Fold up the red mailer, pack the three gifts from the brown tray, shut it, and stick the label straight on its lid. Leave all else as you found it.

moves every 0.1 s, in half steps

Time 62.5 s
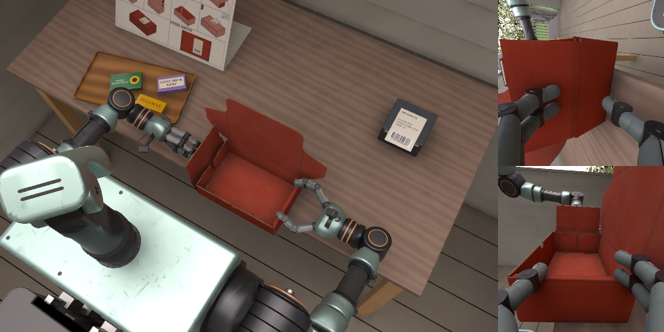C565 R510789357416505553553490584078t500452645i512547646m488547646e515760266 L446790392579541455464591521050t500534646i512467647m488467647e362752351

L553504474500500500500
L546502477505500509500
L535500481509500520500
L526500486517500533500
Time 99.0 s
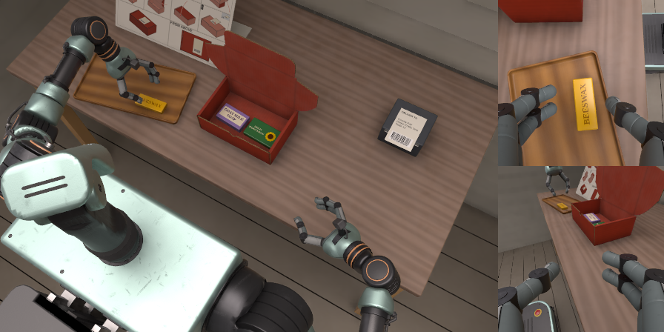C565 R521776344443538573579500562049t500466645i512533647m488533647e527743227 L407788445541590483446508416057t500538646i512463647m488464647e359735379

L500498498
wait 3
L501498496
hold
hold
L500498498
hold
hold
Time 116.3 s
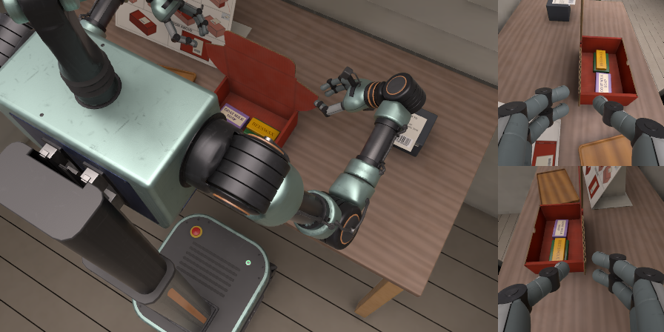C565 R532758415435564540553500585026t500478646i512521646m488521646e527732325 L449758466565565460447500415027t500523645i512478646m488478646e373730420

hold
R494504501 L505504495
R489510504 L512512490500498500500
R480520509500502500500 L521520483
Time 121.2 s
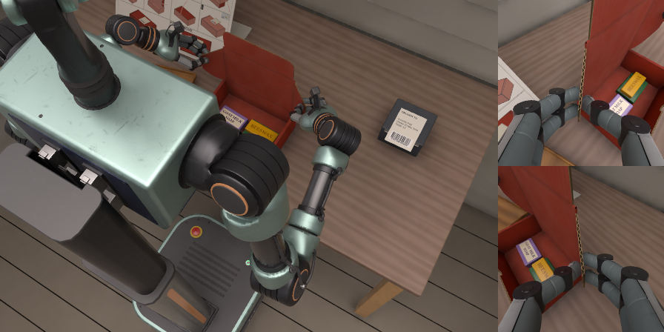C565 R518765412477564573596502529000t500493645i512508647m488509647e498738298 L453764452576564512517498402000t500507645i512492646m488492647e360737383

R458500496501546531500 L516500460474454484500
R456504497506540537500 L518504460469460477500
R454508499514532541500 L520508461470468469500m500509496
R454512499520526539500 L520514459475474462500
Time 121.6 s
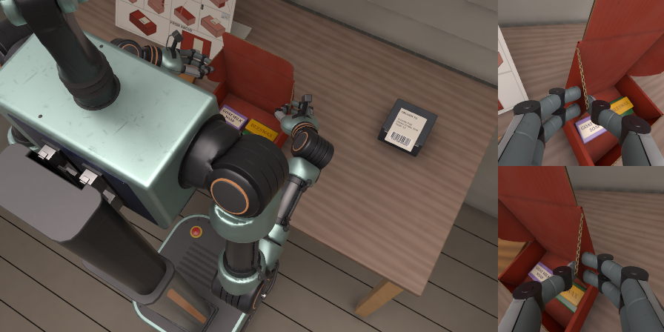C565 R510765411484556581597525501000t500492646i512508647m488508646e480737295 L456765444579557522543475413000t500509646i512492646m488493647e364737366

R457522491527520532500 L512522457486480459500
R458530484533516523500 L503530454496484461500
R463540474531510511500 L495540455505492468500
R468546471526504500500 L490546458511496477500
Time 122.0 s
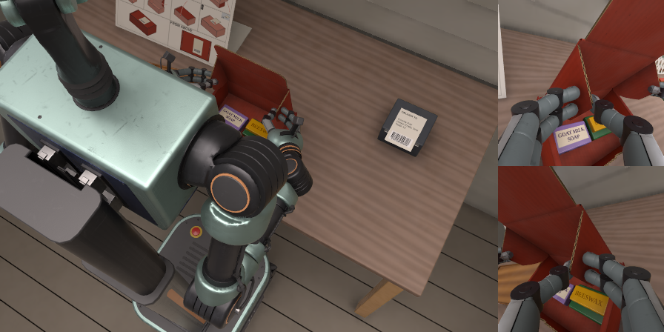C565 R503769408489536593592539496006t500488648i512510647m488512647e468732288 L457769436588536532545461420007t500514648i512490646m488489647e363732352

R476552470520500491500 L485552465518500487500
R484554473515498484500 L484554473523502495500
R491552476506500475500 L483552481525500506500
R497548479499502467500 L484546487528498514500
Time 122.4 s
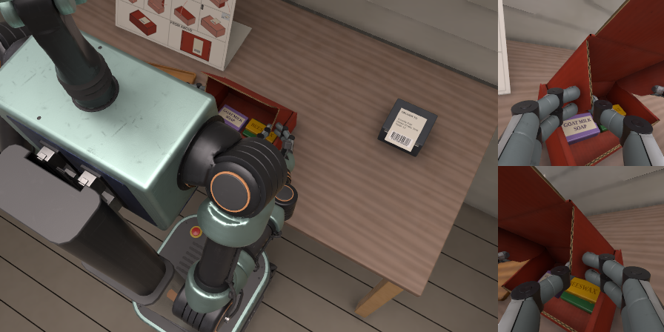C565 R500777402494527596596529497004t500490647i512510647m488512647e464729285 L453777431588527538545471416005t500512647i512491646m488489648e363729347

R498538484496502471500 L487536492524498518500
R500528490495500479500t500510495i500490496m500487495 L491526495518500515500t500490496i500510497m500513495
R501516494496500487500 L496516499509500509500
Rt500512495m500491497
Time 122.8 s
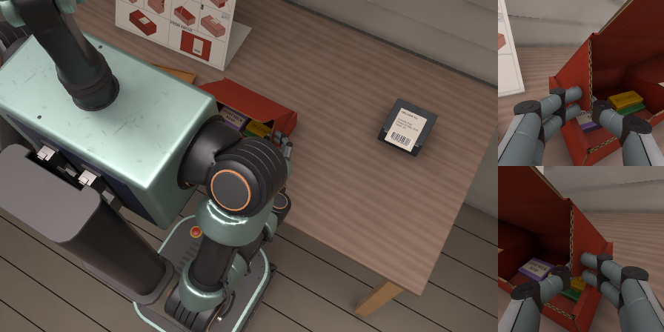C565 R500783399503529596599510494000t500490646i512507646m488507646e461728285 L450783430584529545549490414000t500511646i512493646m488493647e365728344

Lt500488494i500507497m500508496
Rm500494497
L502500500500500500500
hold
L500500500
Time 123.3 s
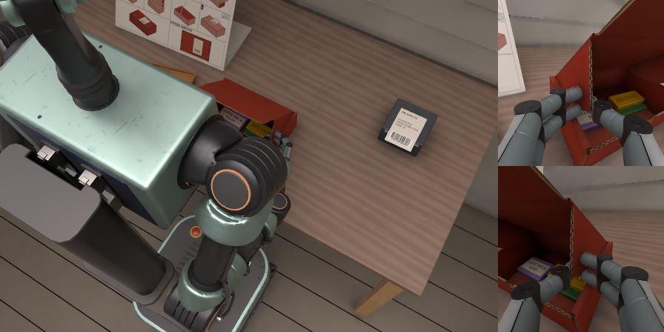C565 R500783399503529596599509494001t500490646i512507646m488507646e461728285 L450783430584529546550490414001t500511646i512494646m488493646e365728344

hold
L500500500500500500500
hold
hold
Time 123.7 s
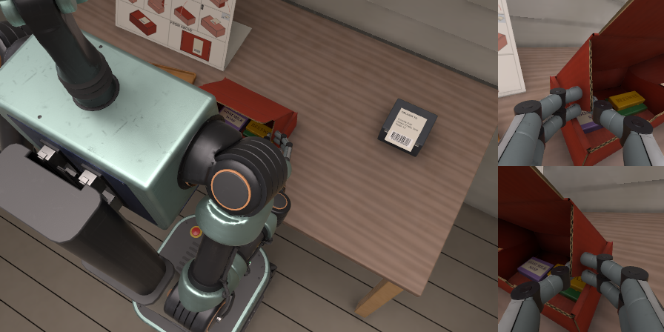C565 R500783399503529596599509494000t500490646i512507646m488507646e461728285 L450783430584529546550490414000t500511646i512494646m488494646e365728343

hold
Lt500488495m500507497
Lt500494498i500503499m500503499
L500502502498504502500t500501500i500499500m500499500
L498504502t500502500i500498500m500498500
L498502502500502502500t500502500i500497500m500497500
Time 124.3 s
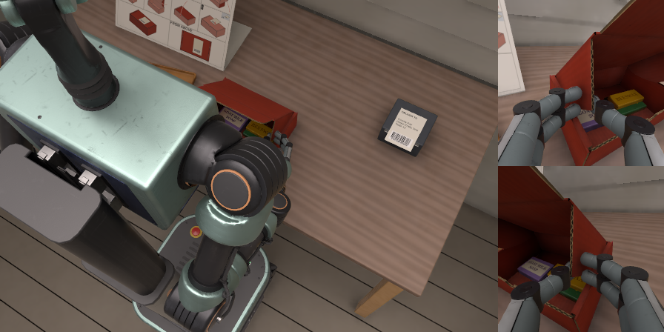C565 R500783399503529596599509494000t500490646i512507646m488507646e461728285 L450784430584530545549490413005t500514647i512492646m488492647e365728344

Lt500502499i500496500m500496500
L502500500t500507499i500491501m500490500
Lt500516498i500483501m500483500
Lt500523498i500477501m500477500
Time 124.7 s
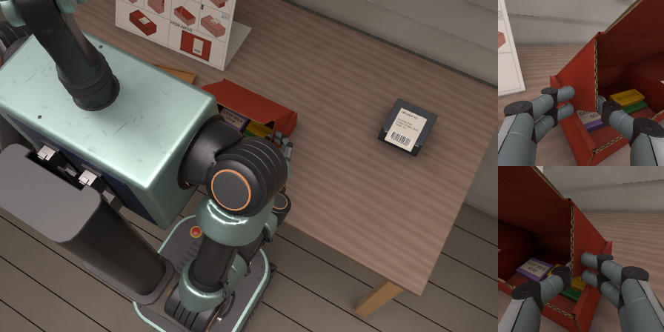C565 R500783399503529596599509494000t500490646i512508646m488508646e462728284 L450784430584530545549491413020t500521646i512484646m488484647e365729344

Lt500515499m500482500
Lt500507500
hold
hold
